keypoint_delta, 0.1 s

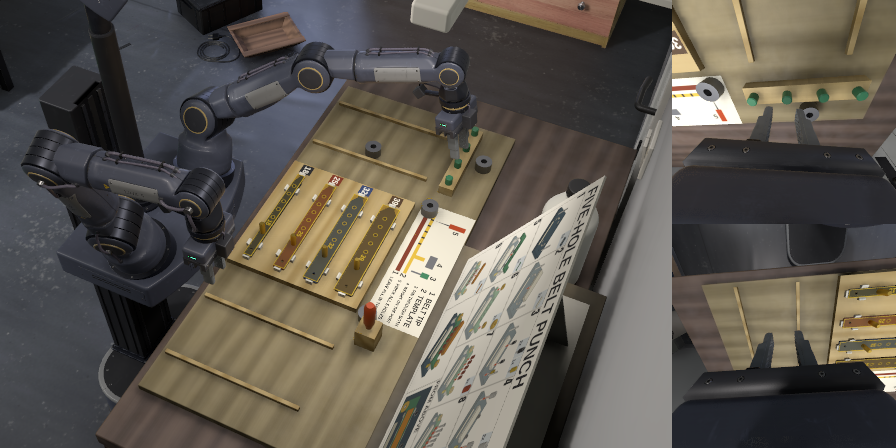R -226 1328 995, 1 100 0, 42 0 91, 30. L 296 1418 1418, 17 98 -13, 57 1 82, 32. Base. Camera 1524, 0 77 64, 100 -1 0

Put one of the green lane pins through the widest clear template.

R499501498498499500499499500 L502519500500499501500500501 B500500500
